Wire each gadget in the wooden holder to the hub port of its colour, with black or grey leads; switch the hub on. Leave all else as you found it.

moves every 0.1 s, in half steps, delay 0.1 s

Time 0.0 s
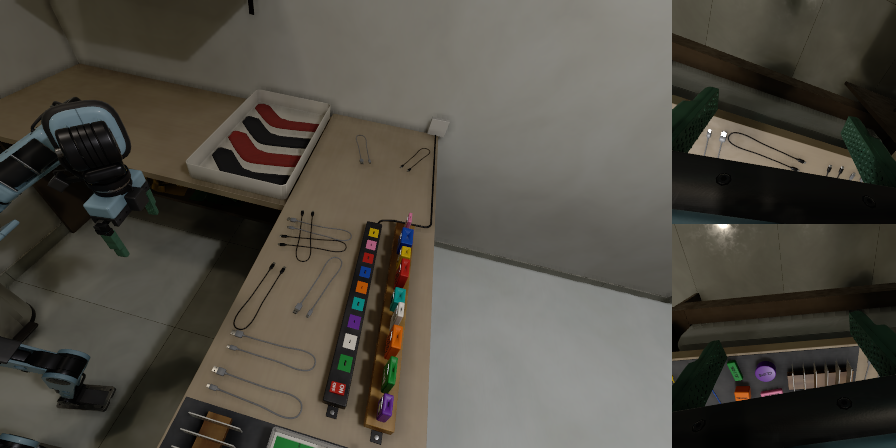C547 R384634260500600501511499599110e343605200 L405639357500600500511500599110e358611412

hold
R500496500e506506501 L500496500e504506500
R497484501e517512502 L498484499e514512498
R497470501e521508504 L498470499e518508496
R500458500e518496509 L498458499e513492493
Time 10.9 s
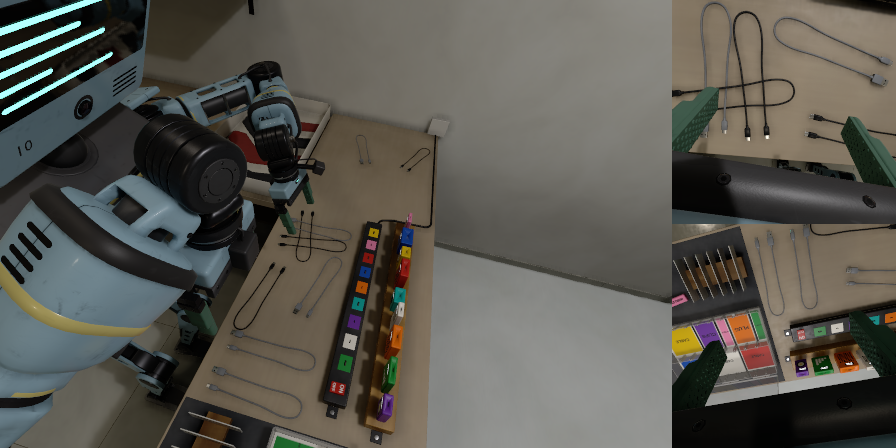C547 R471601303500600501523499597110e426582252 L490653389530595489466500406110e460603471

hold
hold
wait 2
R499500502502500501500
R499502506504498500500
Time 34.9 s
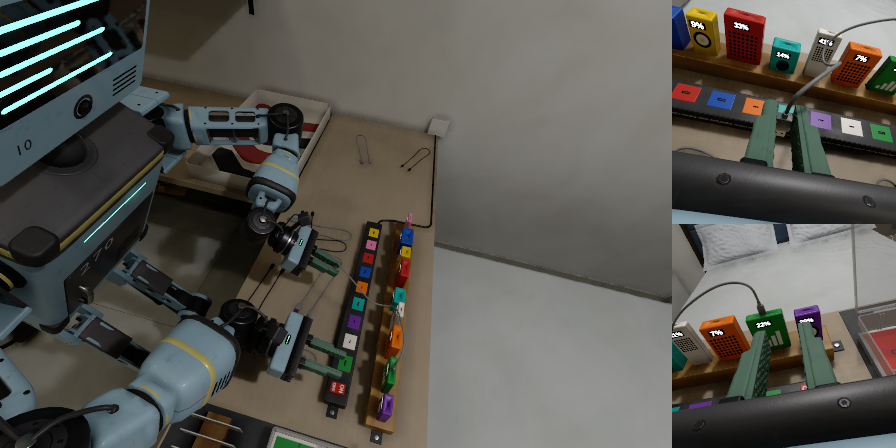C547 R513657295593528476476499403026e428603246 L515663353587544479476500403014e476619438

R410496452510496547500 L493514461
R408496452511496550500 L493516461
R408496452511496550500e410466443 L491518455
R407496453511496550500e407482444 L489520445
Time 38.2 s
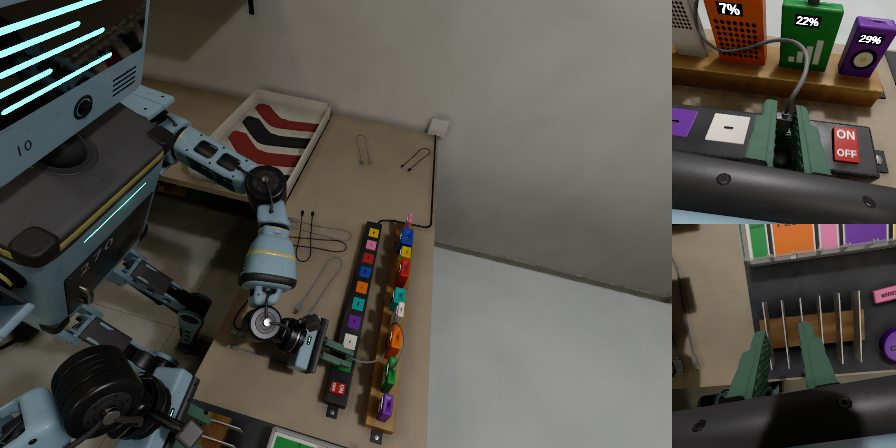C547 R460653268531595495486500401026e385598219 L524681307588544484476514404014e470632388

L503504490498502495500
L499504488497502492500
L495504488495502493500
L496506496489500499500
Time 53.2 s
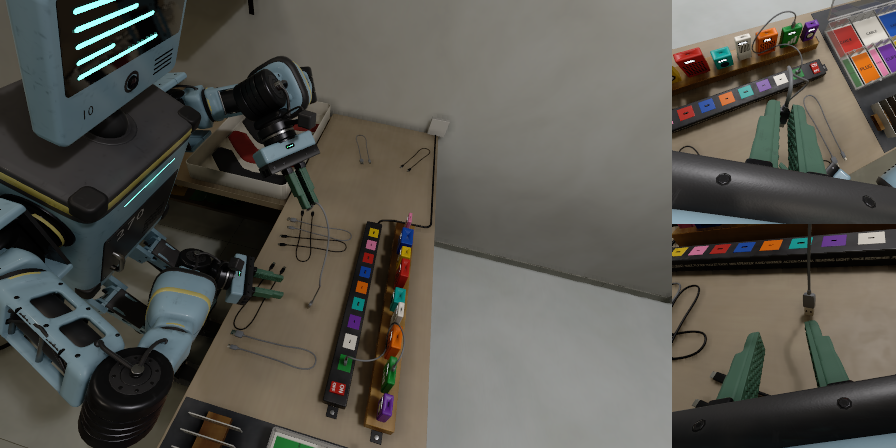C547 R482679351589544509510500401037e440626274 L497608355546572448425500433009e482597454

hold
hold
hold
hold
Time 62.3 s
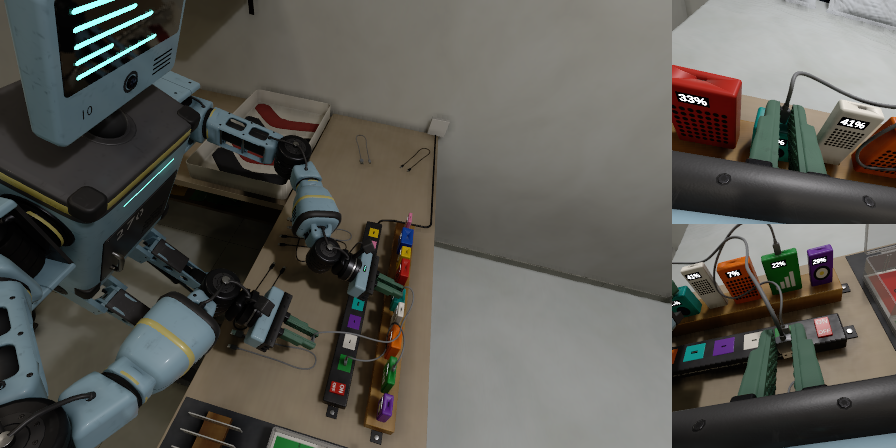C547 R504662310587544478476500403014e423616256 L556670346593528477476500403010e481637429

L499526497495502479500
L499526497498502490500
hold
L499524497
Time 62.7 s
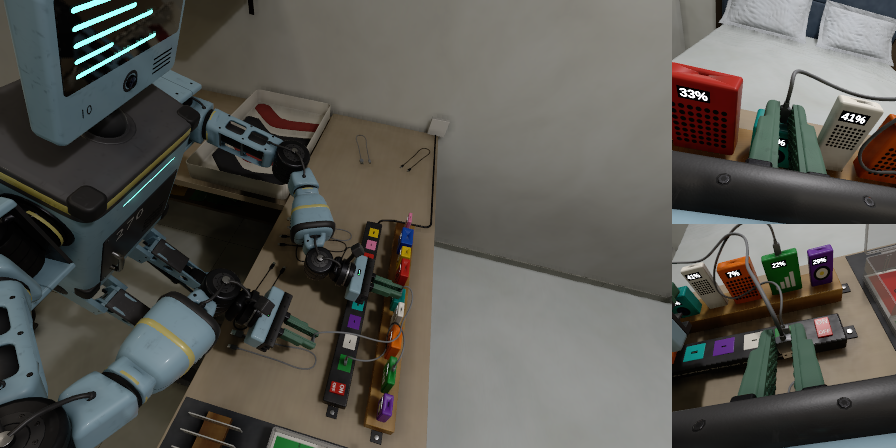C547 R504662310587544478476500403014e423616256 L556670346596515476476500403009e480639428

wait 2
L499520497
L498514499500500504517
L500508500499500502500
L501502503500500500500
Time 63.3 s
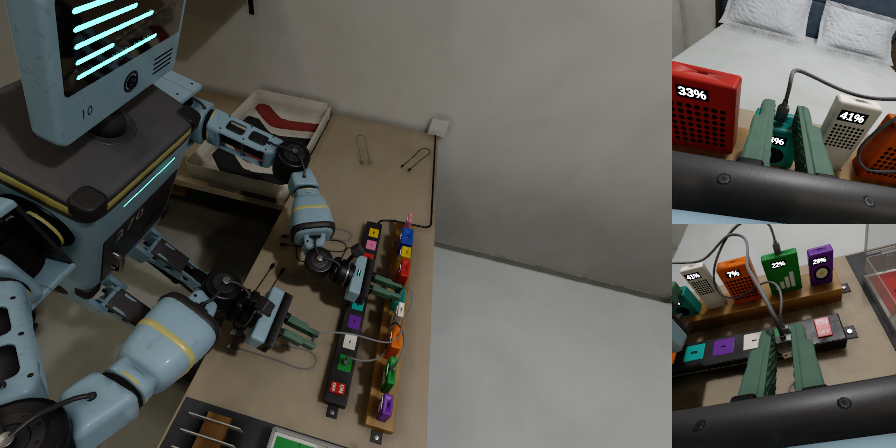C547 R504662310587544478476500403014e423616256 L556670346596515476476499403026e480640428

L498500504
L492498503
L479492505
L468488511
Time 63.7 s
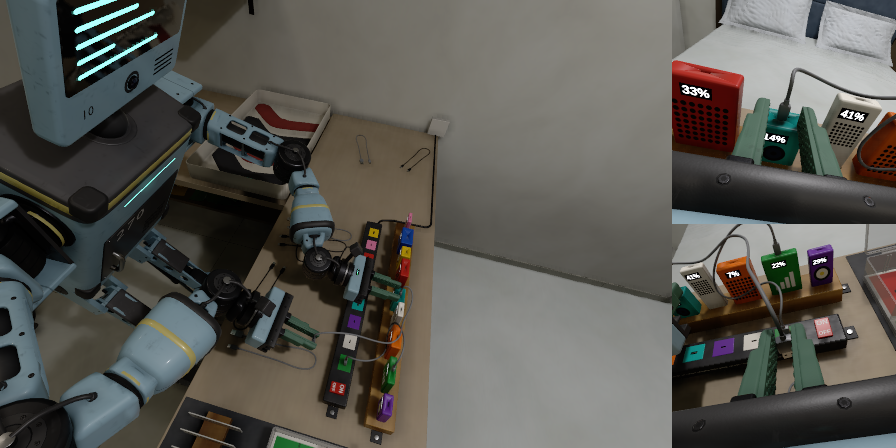C547 R504662310587544478476500403014e423616256 L554670346596515476476500403026e481639430

L454484520
L443480529
L434478543
R501502503 L431478553501500503500
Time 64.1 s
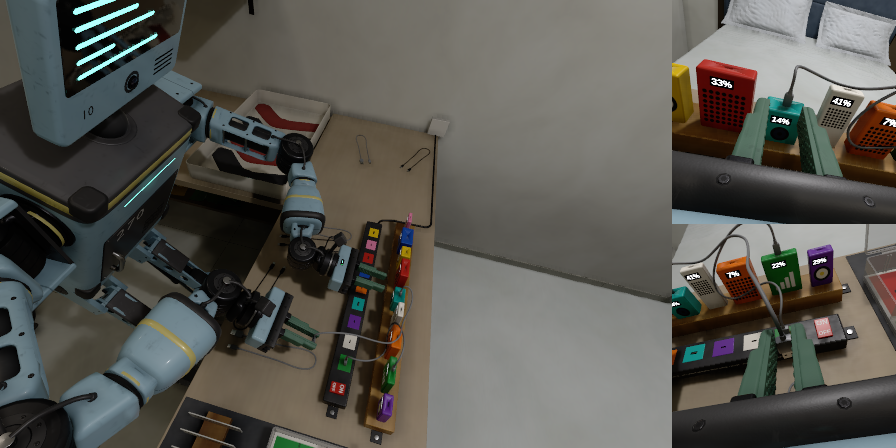C547 R504662310587544478476500403014e423616256 L542665353596516476476500403026e482638440

R504504509 L435480563505500512500e506476568
R505508516 L441482569507500521500e504466572
R508512524 L445486578510502534500
R509514531 L448488581514502543500
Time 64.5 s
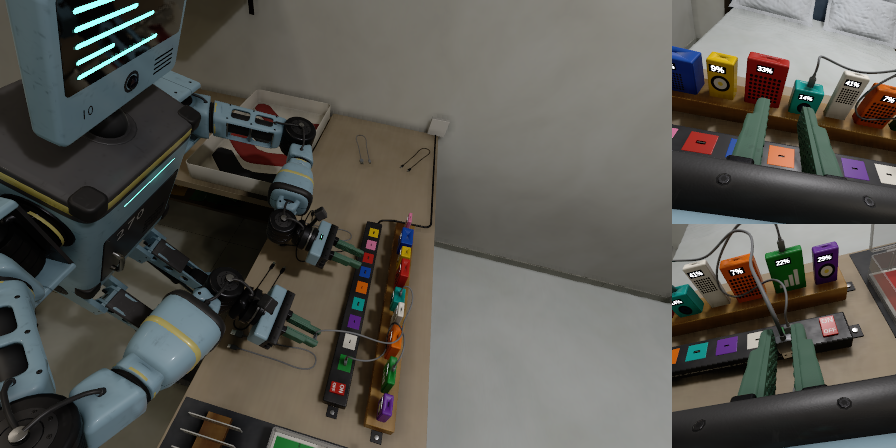C547 R505663313587544478476500403014e426617258 L528661368592531476474500403026e483632456

R510514534 L449488584515504546500
R512514535 L448488586514504547500
R515518541 L446488585515504550500
R515522550e540514545 L445486587515504550500
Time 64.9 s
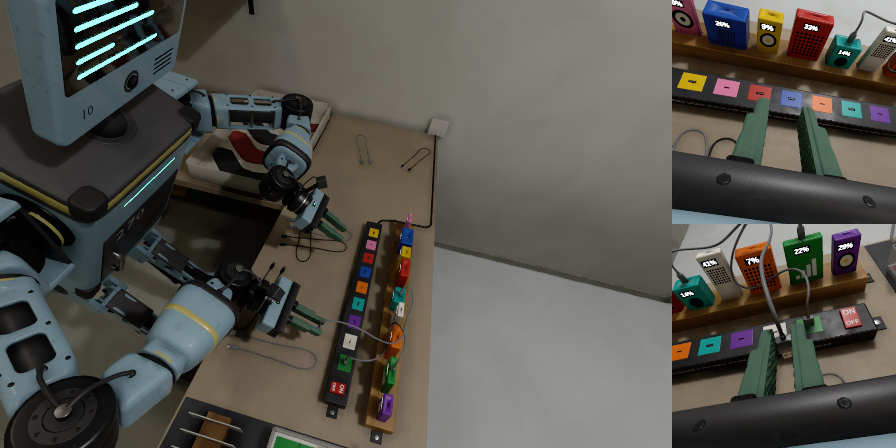C547 R508667321587544478476500403014e433620265 L516658386574563478471501404026e479622475

R519526561501500498500e545516554 L445486587516502548500
R523530570 L443484588515502550500
R524532572 L443484586513504549500
R523530570 L447484579513504545500e466472554
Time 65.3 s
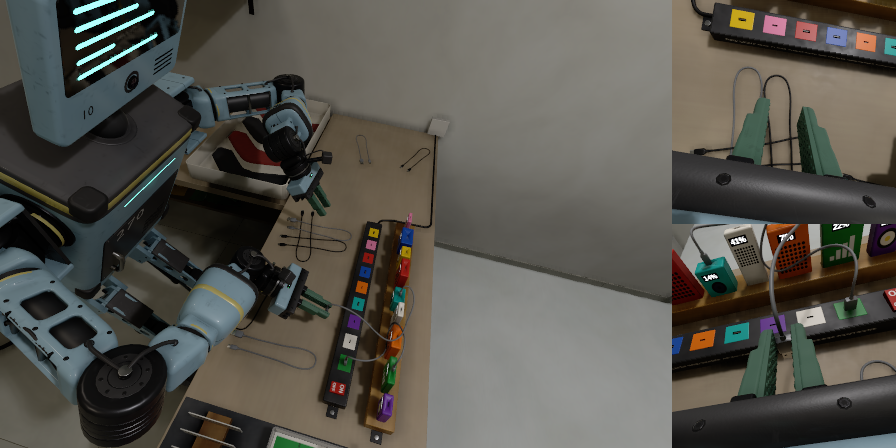C547 R513673336587544478476500403014e442625278 L503655405547587485468501405026e472615489

R516522553 L460488558510502534500e475480537
R511514532 L475490537506502523500e485488517
R505506516500498500500 L487494518505502512500
L495500506503500504500
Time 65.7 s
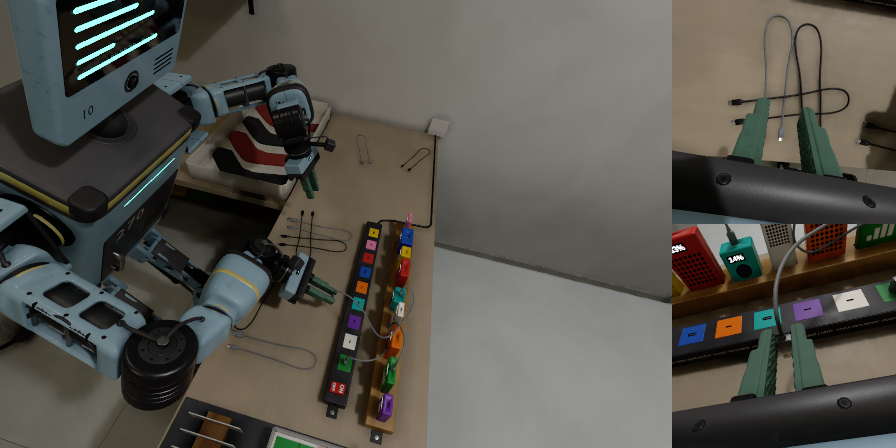C547 R515676344587544478476500403014e446627286 L497653414530595489466500406026e468612495

L500502500
hold
hold
hold
R513500500496502500500
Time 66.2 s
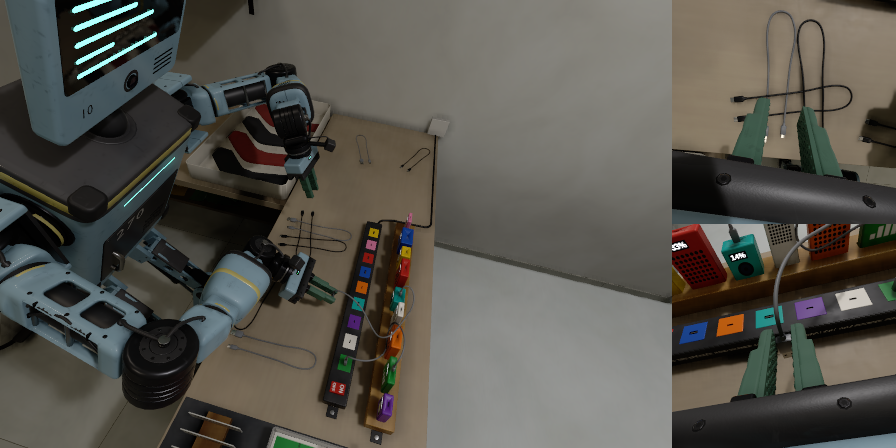C547 R515677344587544479476500403014e446627286 L497653414530595489466500406026e468612495

R530502502490506502500
R550504507483508503500
R561506508481508502500
R555508505486506502500
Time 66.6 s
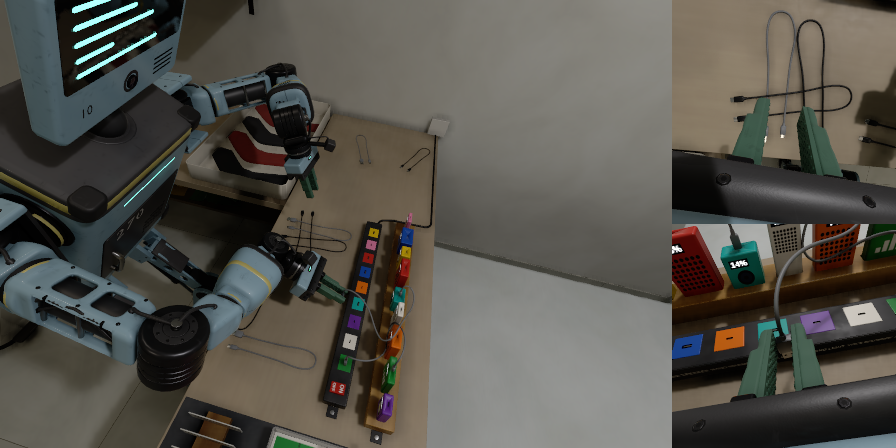C547 R525677345585542469471489405014e450628296 L497653414530595489466500406026e468612495

R538510499492504503500
R524510496
R513508497498500499500
R508508497
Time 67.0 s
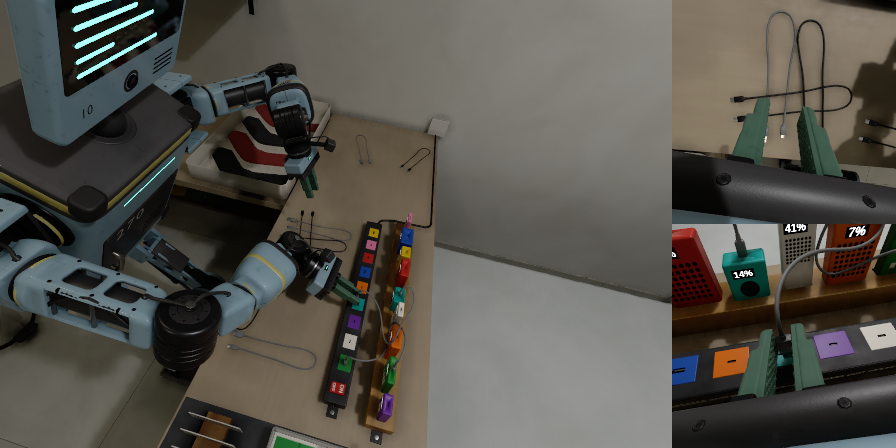C547 R532679345584542466469485406014e451629300 L497653414530595489466500406026e468612495

R508508497
R507508499
R507508499
R508510497
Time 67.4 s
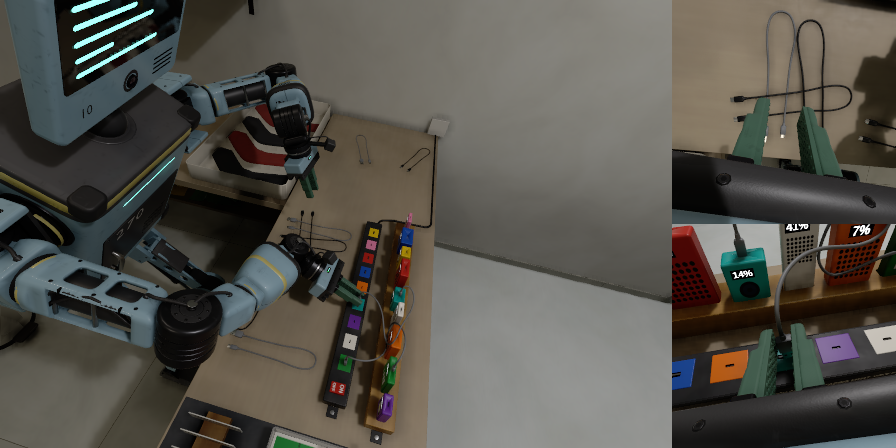C547 R533680345585541466469485406014e451630301 L497653414530595489466500406026e468612495

R508508497
R512508495
R515508496
R513508500502500496500
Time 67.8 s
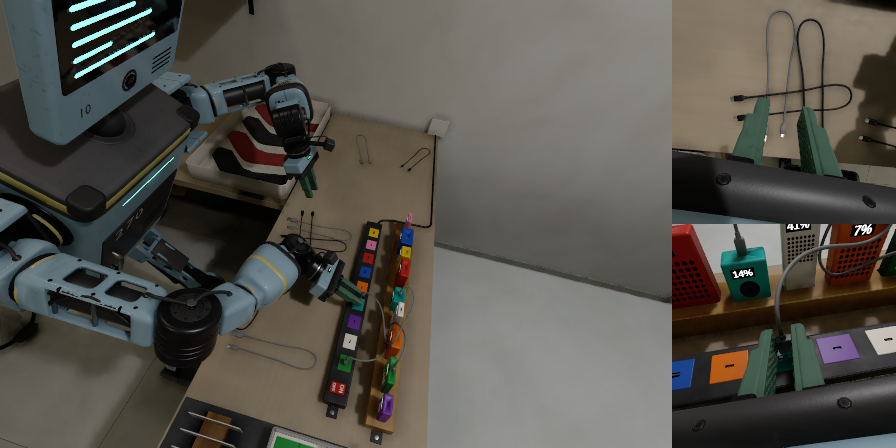C547 R533680345584542466470484406015e451630301 L497653414530595489466500406026e468612495

R510508507501498494500
R504508511499498493500
R501508512501498494500
R499510506509498496500
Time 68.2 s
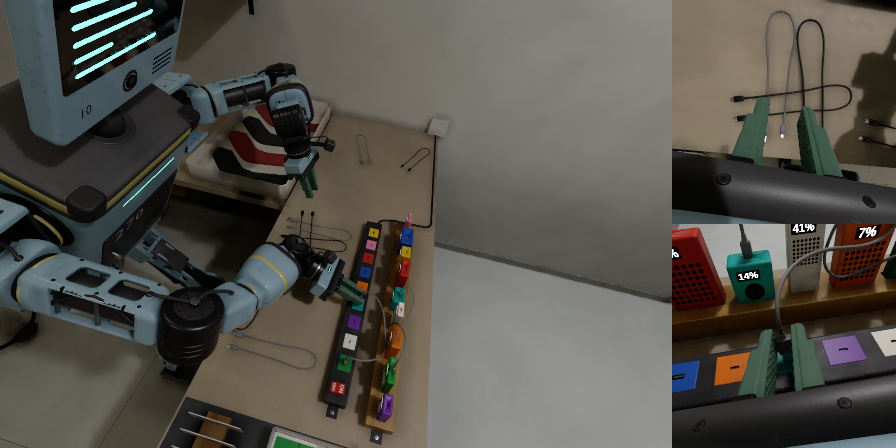C547 R534681346586537466469485406014e451631303 L497653414530595489466500406026e468612495

R498510504518498496500
R496510503521500495500
R496512503520500496500
R496516503513500500500
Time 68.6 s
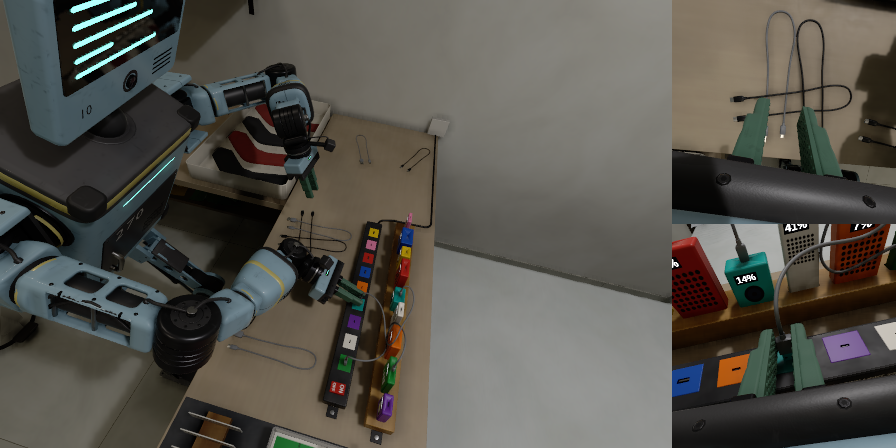C547 R534681345588536470469498405014e450633299 L497653414530595489466500406026e468612495

R496522503507500504500e499504497
R497528501504500509500
R497534501504500513500
R498532499505500516500
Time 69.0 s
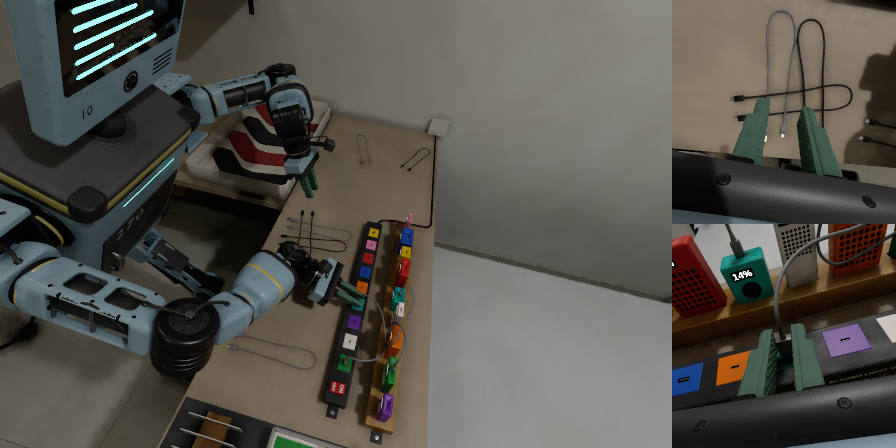C547 R533682345588538472469500405014e450633298 L497653414530595489466500406026e468612495

R500536500505500521500
R500528500504500515500
hold
R498526499499500497500
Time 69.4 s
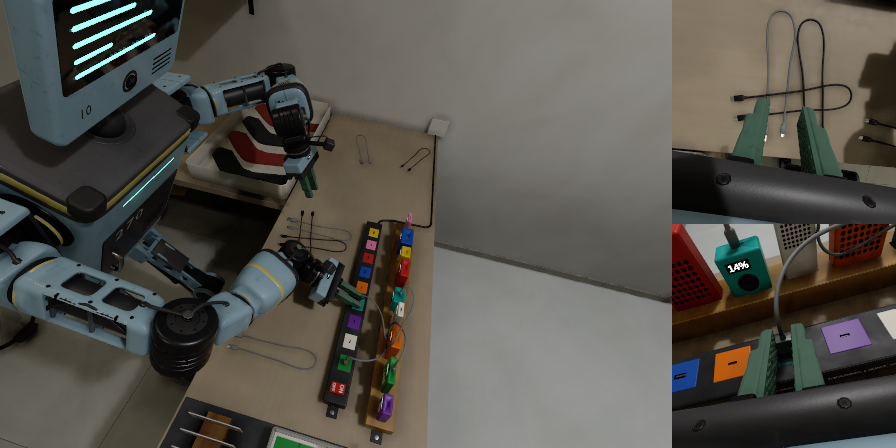C547 R533683345586544473470500405014e450633298 L497653414530595489466500406026e468612495

R497526501496500485500
R497526501495500479500
R497526501496500480500
R497524501498500490500
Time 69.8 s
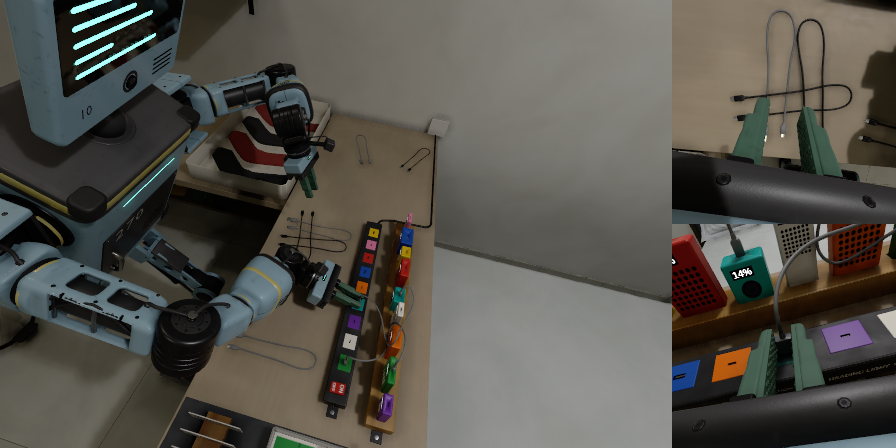C547 R533683345592526471469501405015e449637300 L497653414530595489466500406026e468612495

hold
hold
R497520501502500505500
R500514500501500503517
R500508500
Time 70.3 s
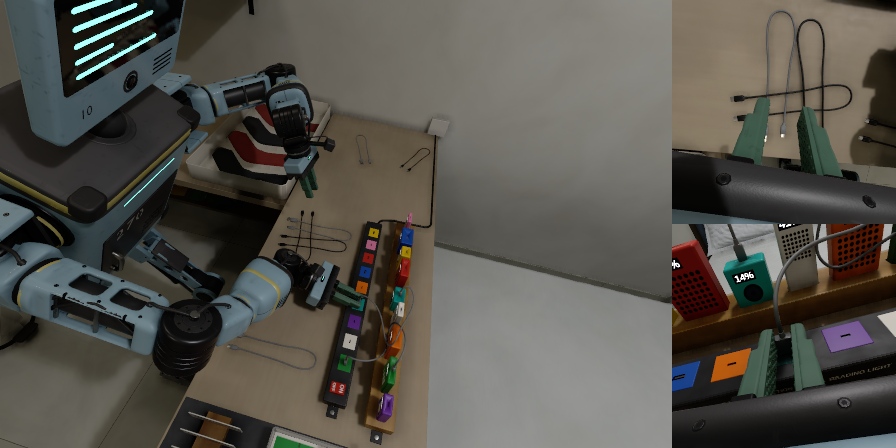C547 R533684345592524471469501405017e449638300 L497653414530595489466500406026e468612495

R500500500500500500500
R496496494
R489494499
R475490505
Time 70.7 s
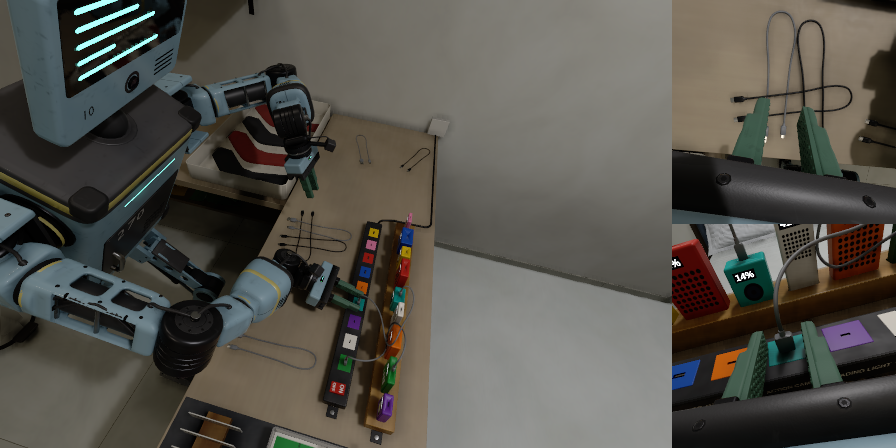C547 R532683345593524471470501405031e449637299 L497653414530595489466500406026e468612495

R462484510e500486491
R451470513
R445458515500502500490
R446454513504508506500
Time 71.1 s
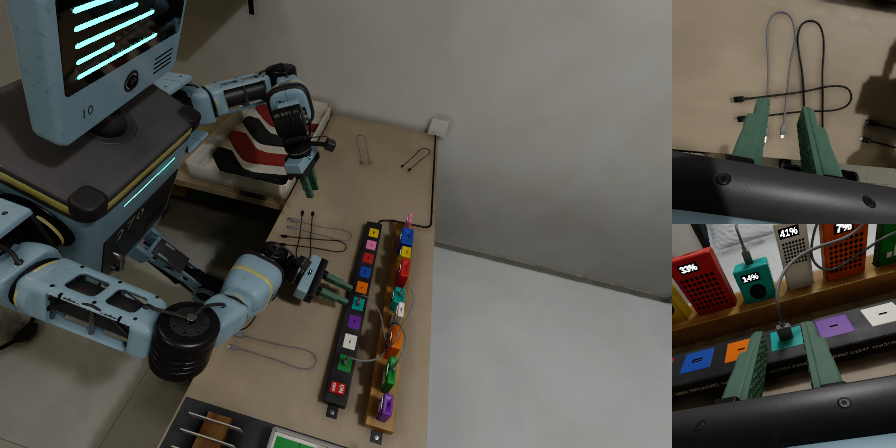C547 R522677348592524470469501405028e449634297 L497653414530595489466500406026e468612495

R451456513506516514500
R457468514512528526500
R462482514516538535500
R463490515521544538500
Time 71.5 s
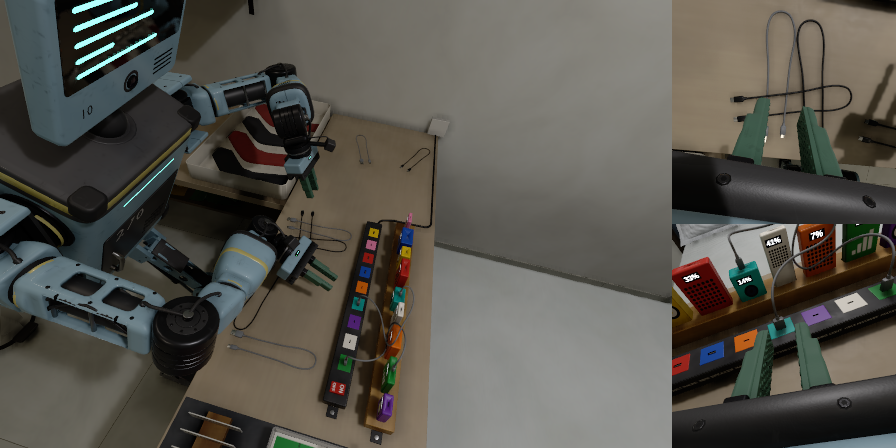C547 R512670351579543457451502413021e451632301 L497653414530595489466500406026e468612495

R465492516526544538500e513494549
R465494516529544535500e514470543
R464490518531546531500e513456536
R462490521534544530500e510456525
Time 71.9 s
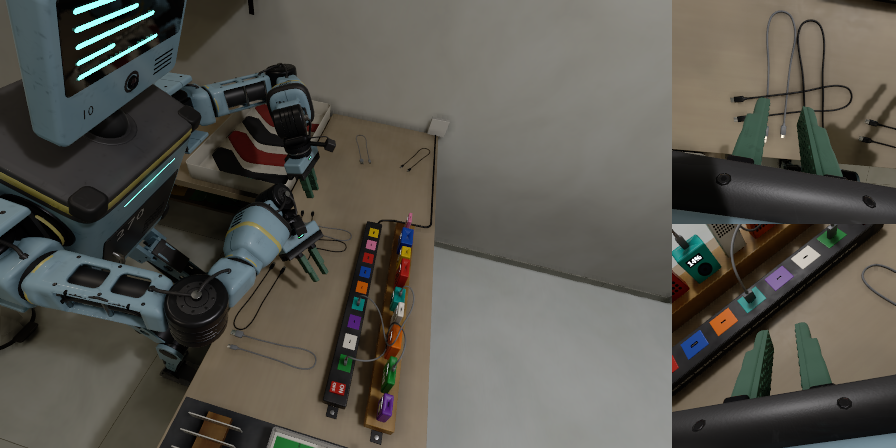C547 R504668354547571448425502434021e453627310 L497653414530595489466500406026e468612495

R461492523538544528500e506458514
R463490524539544524500e502458501
R464492527541544521500e501462494
R465500529543544517500e498468481
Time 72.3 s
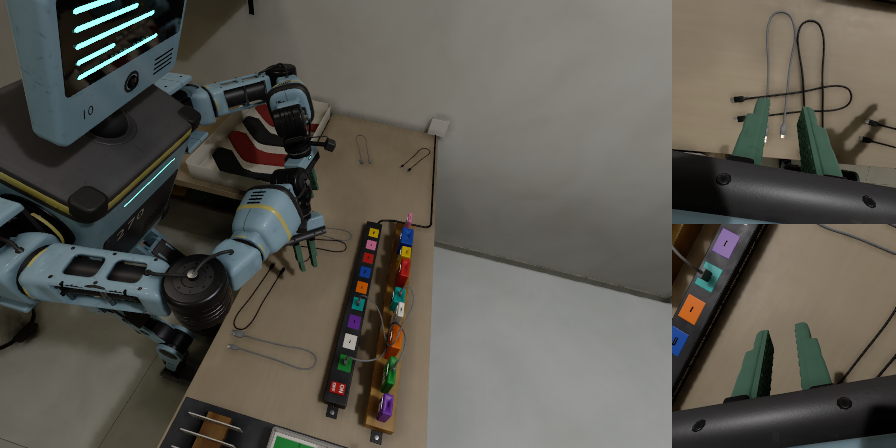C547 R496666360517591461407501463021e454618311 L497653414530595489466500406026e468612495

R464510531545544514500e496476471
R463522533546546510500e491496455
R464530536547544505500e489526450 L500500500
R466534537547544501500
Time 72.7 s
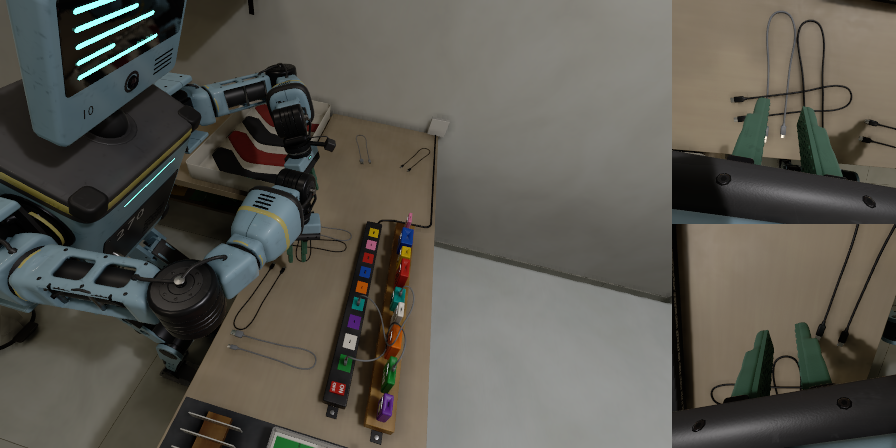C547 R488670367502600492400501497021e453617303 L497653414530595489466500406026e468612495

R468534538546544498500e480566445
R470530537545542496500e475570447
R475526532540538491500e471564450
R481520524531530491500
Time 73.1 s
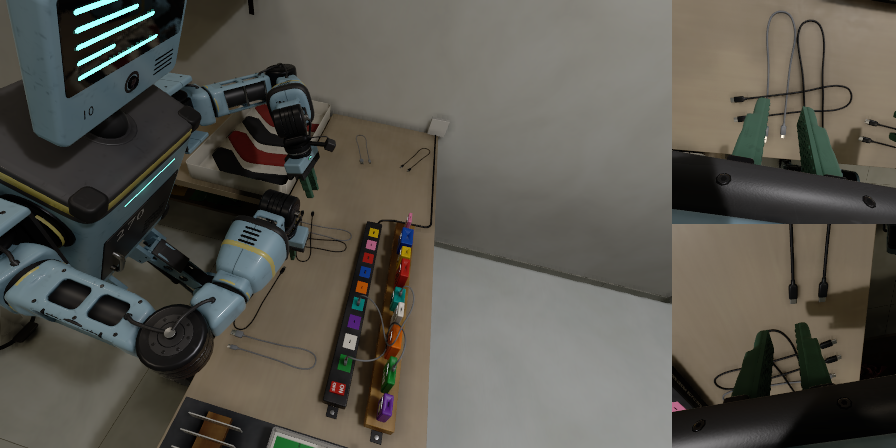C547 R482676375508597524404501529021e448631291 L497653414530595489466500406026e468612495

R487514516521520495500
R494506508510510498500
hold
hold
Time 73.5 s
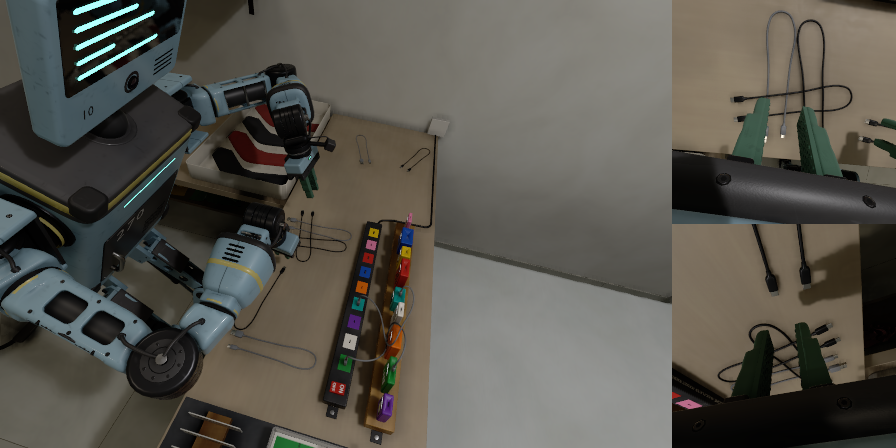C547 R480678377513594532407500538021e445636288 L497653414530595489466500406026e468612495

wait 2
R500510496
R498520490
R496532482
R494540477
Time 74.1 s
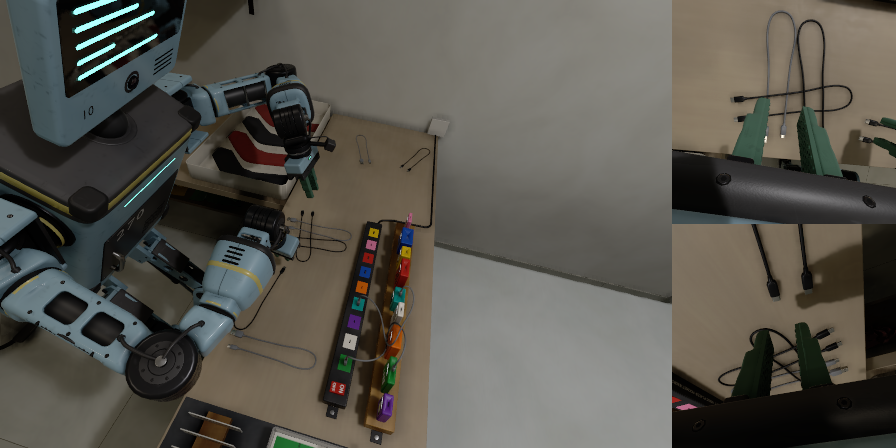C547 R480681376512594532407499538021e444638286 L497653414530595489466500406026e468612495

R496542478
R496538485
R499530493
R499524497
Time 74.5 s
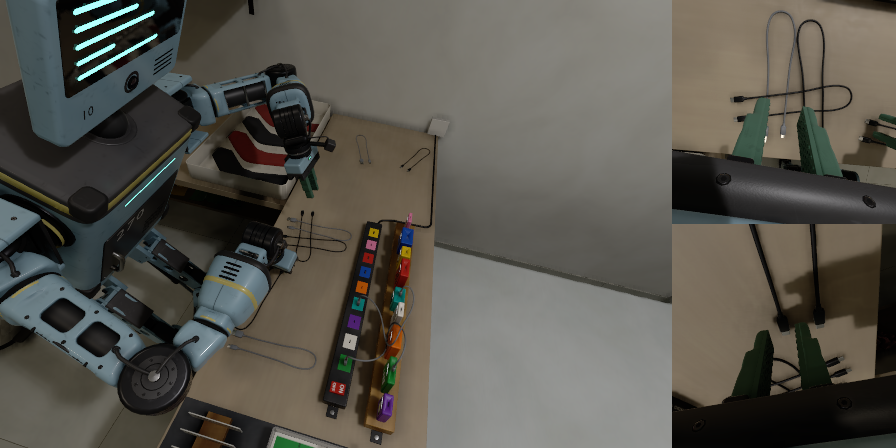C547 R479690372512594532407500537021e441642284 L497653414530595489466500406026e468612495

R500516500
R500510500
R500506500
hold
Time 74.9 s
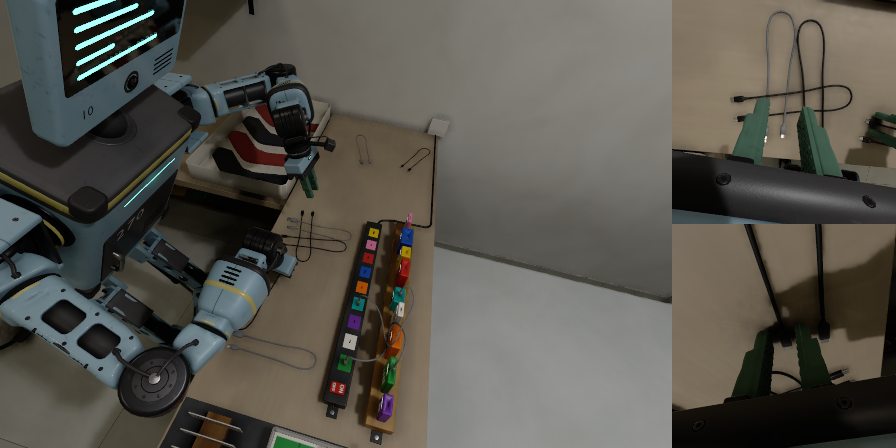C547 R479692371513594532407500538021e441643284 L497653414530595489466500406026e468612495

hold
R500504500500500500500
R498502499500498500479
hold
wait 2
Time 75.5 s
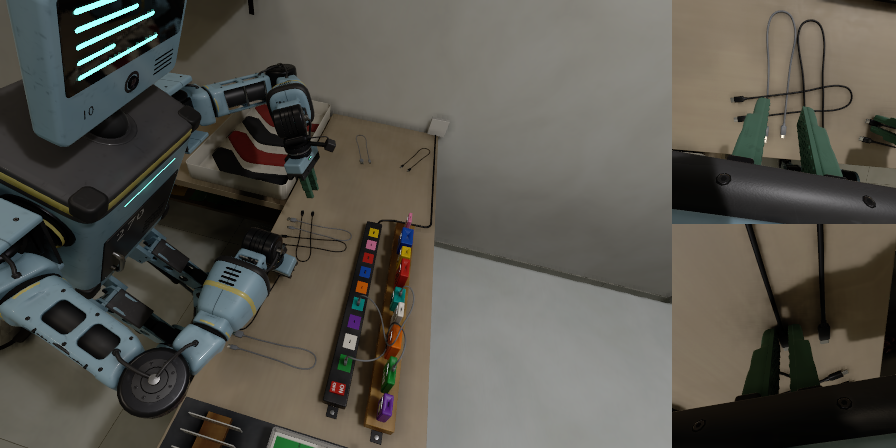C547 R479692371513594532407500537009e440643283 L497653414530595489466500406026e468612495

hold
R500494500
R500484500499498502500
R499468497497492501500
R498456490492484503500e513460500
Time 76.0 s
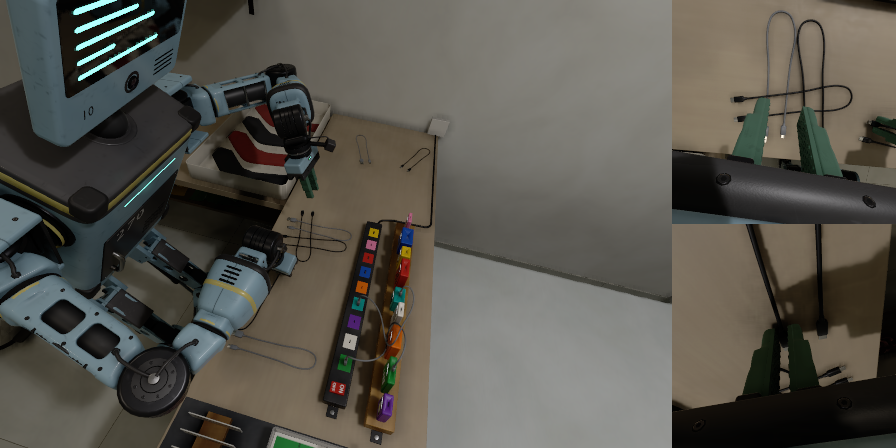C547 R479689371511594531406500534009e441641283 L497653414530595489466500406026e468612495

R497446479483466503500
R496442471476452504500
R496442467471444504500
R496440464468440502500
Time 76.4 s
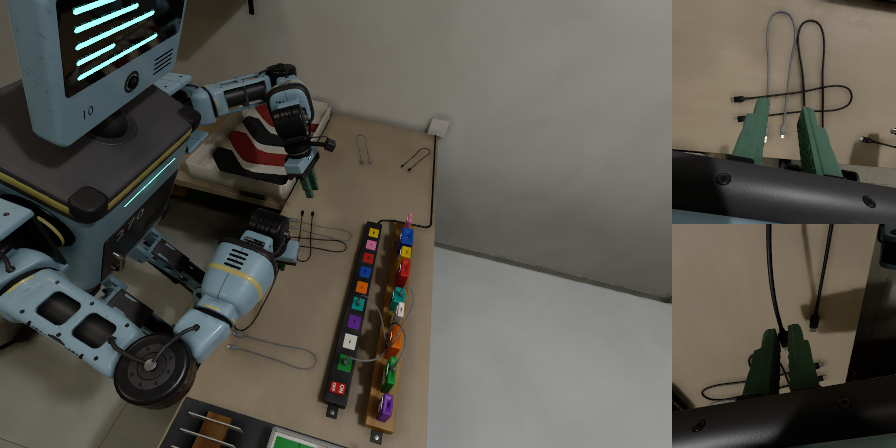C547 R478676365501598517400501502009e446629286 L497653414530595489466500406026e468612495

R498442463468440497500
R501440462470438494500
R504440462471438490500
R505440464473438487500e500442500
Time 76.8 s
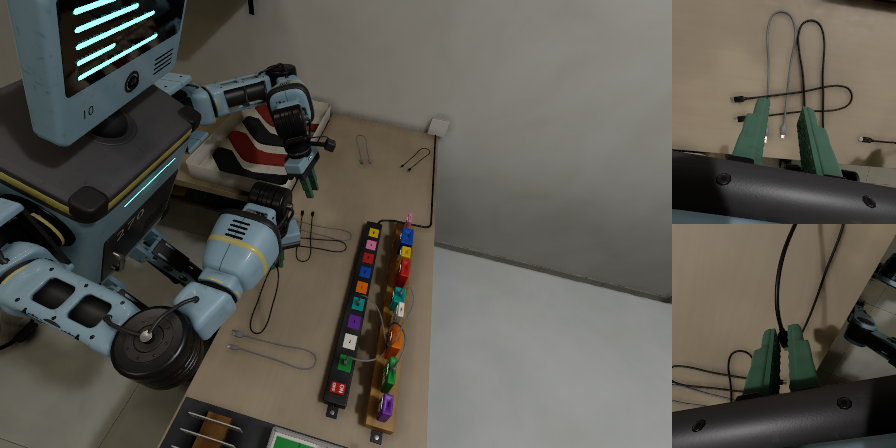C547 R478663357503600495410501456009e448616288 L497653414530595489466500406026e468612495

R505438467473438482500e494432495
R508436466474438480500e485420486 L499500497500500500506
R513434466478438478500e475422474 L496506485497502496500
R514436467483438476500 L492514471496502491500
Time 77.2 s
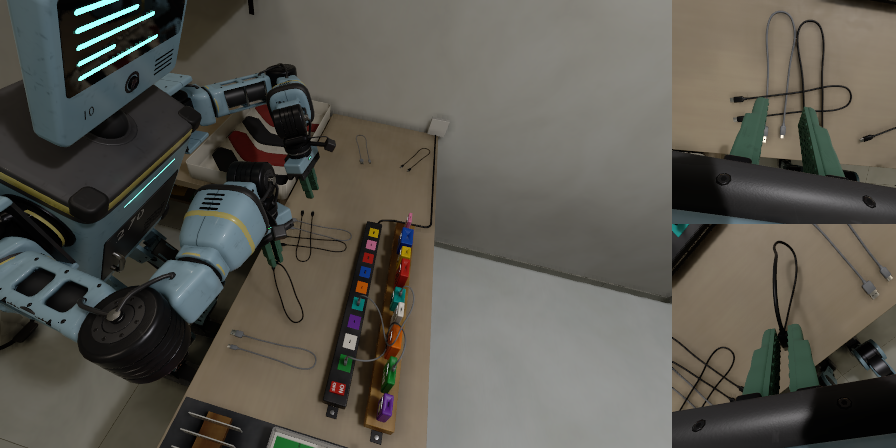C547 R480649350524595482440500420009e445600285 L497654413531594488466500406032e468612494

R520430470487438473500 L489518454494504486500
R523430471489438472500 L488524443491506482500
R526424471491438469500 L487524437489508481500
R524426474495438470500 L485524436490506479500
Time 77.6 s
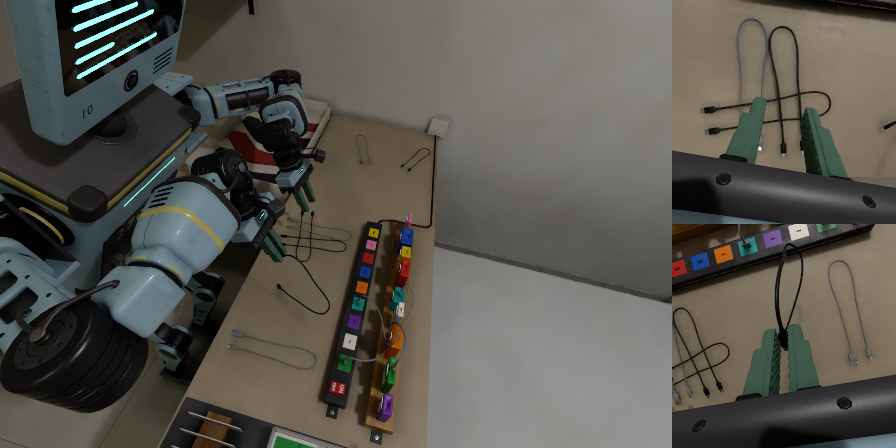C547 R484633343551586492484501401009e436594273 L494658401542589481462498408032e473616488

R522426478499438470500 L484526434490506479500
R520430479503444472500 L484526434488508479500e524522452
R515436483502458479500e450502453 L483528431488508479500
R509444491503472486500 L484528429488508479500
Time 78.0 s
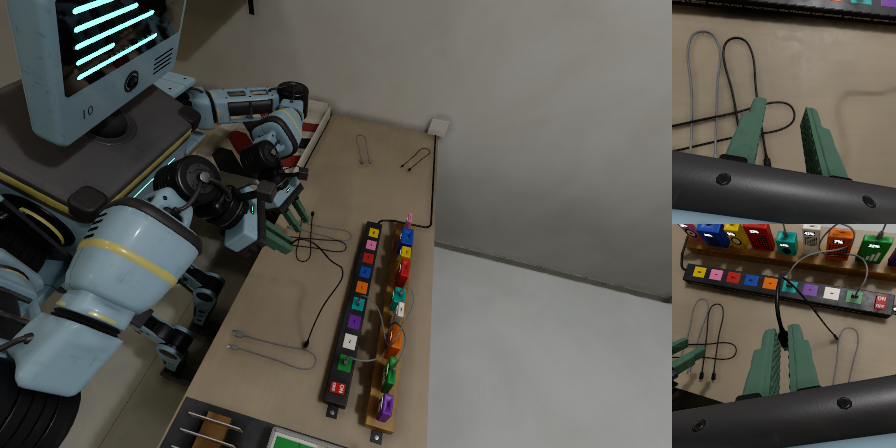C547 R489618338565574516524500403009e424595260 L491664386554579472457498410032e479621476

R505454498501486494500 L484526434488506479500
R503468499 L485524441489506481500
R500474500500500500500 L486518448490506484500
R500478500 L489516454492506485500
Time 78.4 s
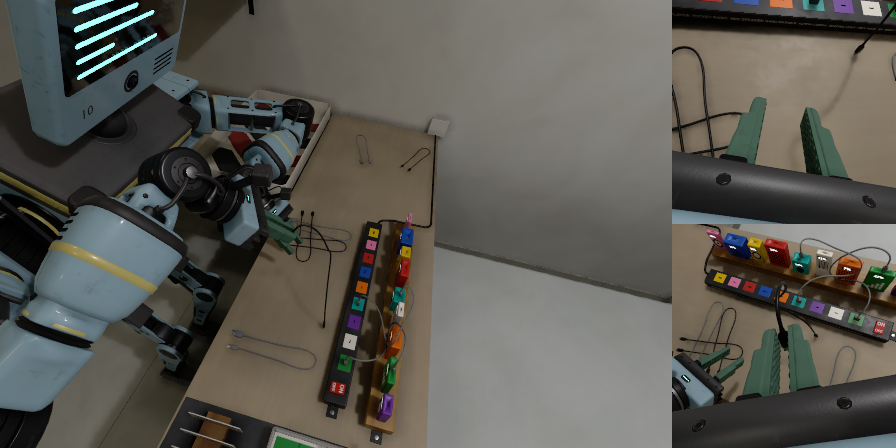C547 R489610338566572521530500405009e422593259 L488669373563569464452497412032e482628464

R500480500 L488516456494504486500
R500482500 L488516456494504486500
R500482500 L488518458493504487500
R500480500 L489516459493504487500
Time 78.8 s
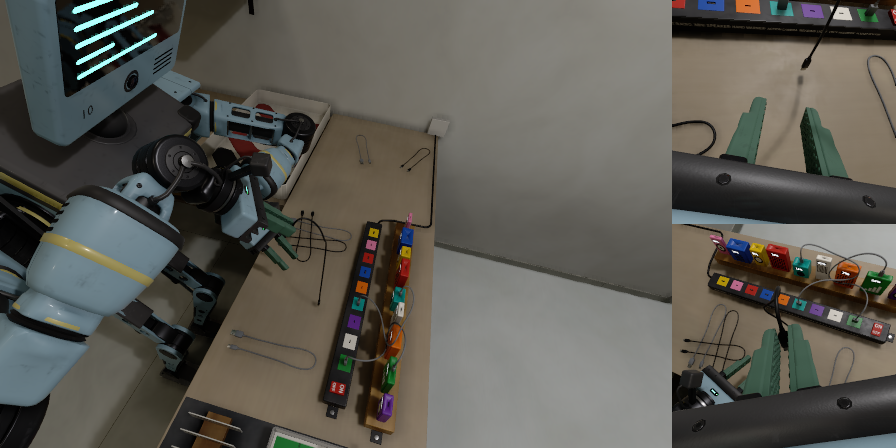C547 R489605338566572521530500405009e422591260 L485673363569560458449498414032e483634454

R499484502 L489516459493506487500
R500492500 L489514459493506487500
R500506500 L489514463493504487500
R500518500 L488512465495504488500
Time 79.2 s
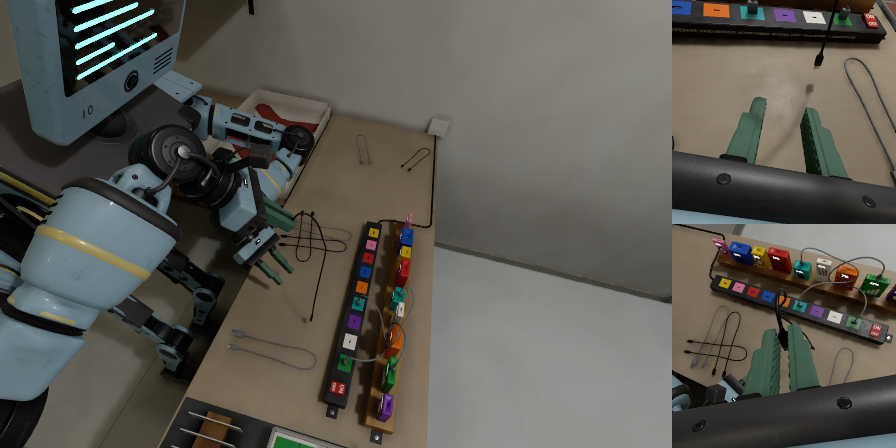C547 R489604338566572521530500405009e422590261 L483677354572551453446499416032e482639446

R500526500 L491510469496504491500
R500526500 L491510473496502491500
R500520500 L493508479496502494500
R500514500 L496504487497502496500
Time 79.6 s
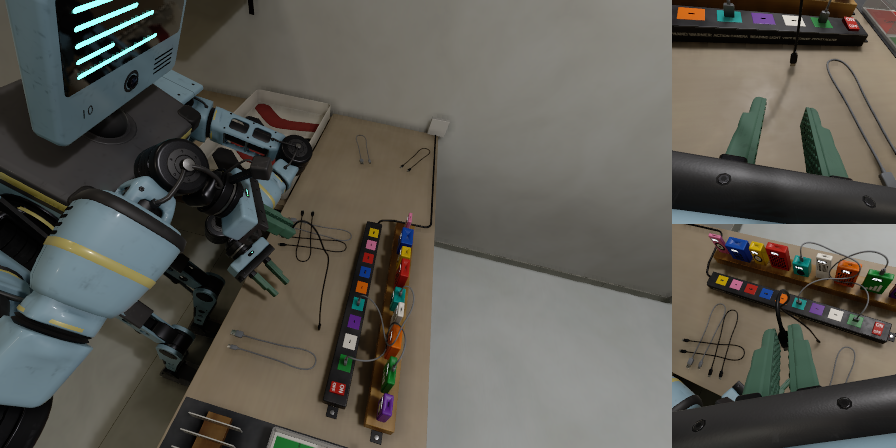C547 R489609338566572521530500405009e422593260 L481679348574545450444500417032e481643440

R500508500 L498502495
hold
hold
L513506491499496502500
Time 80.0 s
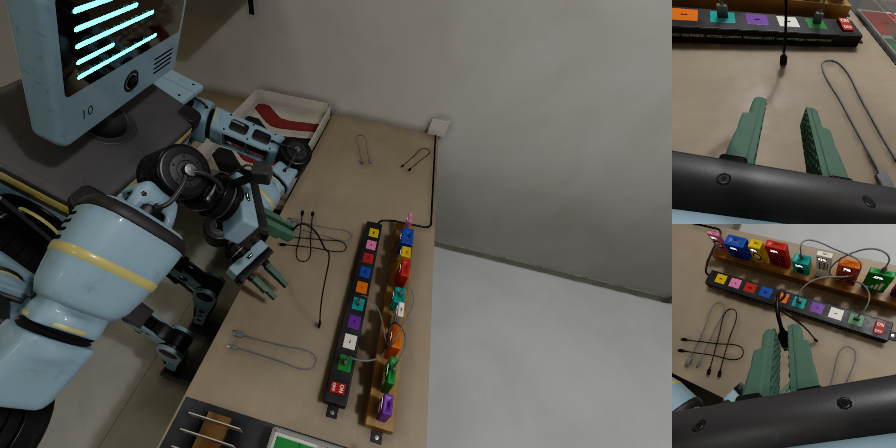C547 R489610338566572521530500405009e422594259 L481679347574544450444500417032e481643439

L530512481497490505500
L545518469495484511500
L558520460491480513500e494508468
L562524457492478516500
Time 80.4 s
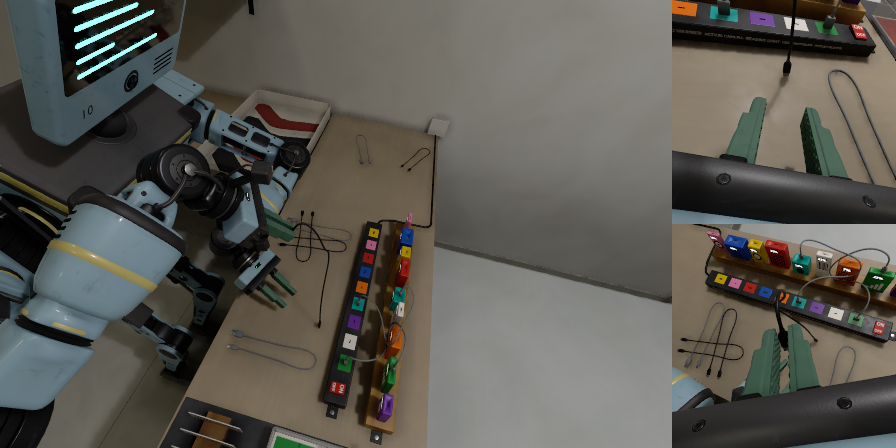C547 R489610338566572521530500405009e423594260 L491683341577547456454493412032e479645434

L561522459493478514500
L553520466495484511500
L547516472496492507500
L541512480
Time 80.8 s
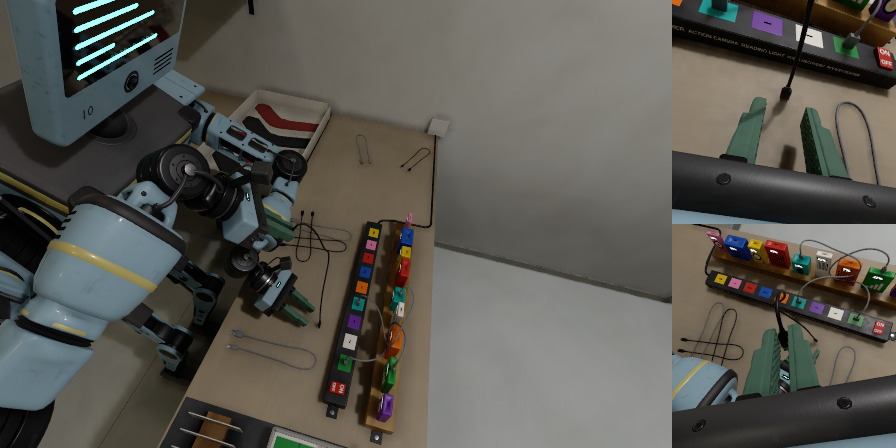C547 R489610338566572521530500405009e423594260 L503687333577552464466486407032e478647427

L532508485
L522506491
L511504496
L505502498
